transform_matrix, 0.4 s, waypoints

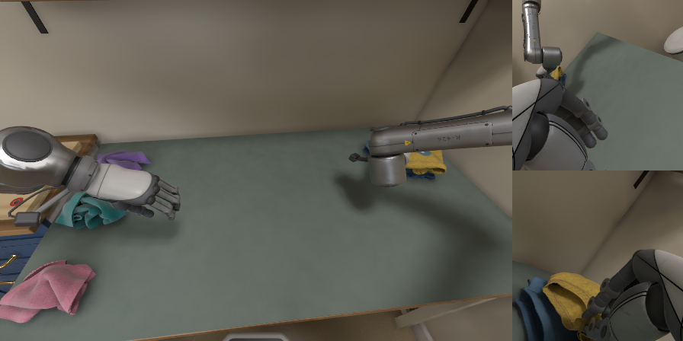R 665 -444 858, 42 -37 -83, 61 -55 56, 0, tips 18 47 133, 25 58 136, 6 58 135, -11 53 132. L 398 217 932, 17 -15 -97, 0 99 -15, 35, tips 14 -25 134, 25 -76 136, 6 -76 136, -11 -77 132. Base. Head 0 46. Camera 135 0 1342, 69 0 -72, 0 -100 0
right matrix: 0.668 0.613 0.421 0.665 0.744 -0.554 -0.374 -0.444 0.004 0.563 -0.826 0.858; gripper: 0.000; thumb: 0.018 0.047 0.133; index: 0.025 0.058 0.136; middle: 0.006 0.058 0.135; ring: -0.011 0.053 0.132
left matrix: -0.985 0.002 0.171 0.398 -0.024 0.988 -0.150 0.217 -0.170 -0.152 -0.974 0.932; gripper: 0.035; thumb: 0.014 -0.025 0.134; index: 0.025 -0.076 0.136; middle: 0.006 -0.076 0.136; ring: -0.011 -0.077 0.132
base: 0.000 0.000 0.000
head: 0.001 0.801

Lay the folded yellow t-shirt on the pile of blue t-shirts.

right matrix: 0.672 0.614 0.414 0.656 0.741 -0.560 -0.370 -0.434 0.005 0.556 -0.831 0.852; thumb: 0.022 0.079 0.115; index: 0.021 0.036 0.125; middle: 0.006 0.048 0.129; ring: -0.011 0.052 0.132
left matrix: -0.985 0.003 0.171 0.398 -0.024 0.988 -0.150 0.216 -0.170 -0.152 -0.974 0.932; thumb: 0.015 -0.026 0.135; ring: -0.012 -0.076 0.132
base: 0.000 0.000 -0.001
head: 0.006 0.793
